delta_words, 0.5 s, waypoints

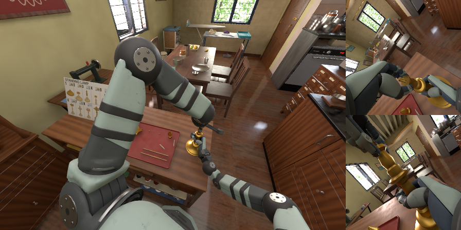R 117 593 400, -74 2 68, 67 -2 74, 0, tips 13 39 102, 18 42 105, 4 36 102, -10 38 102. L 144 489 373, -2 100 -1, -33 -1 -94, 16, tips 14 -25 104, 19 -55 105, 4 -52 104, -9 -35 50. Base. Head 33 46. Camera 1548, 0 72 69, 100 0 0

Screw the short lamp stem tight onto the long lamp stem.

R left 1 tipaway 0t508513494i497482490m500499499r500500500 L right 0 tipnear 1 cw 58 close 16t501474490i498518494m500511494r500499498 B500500500
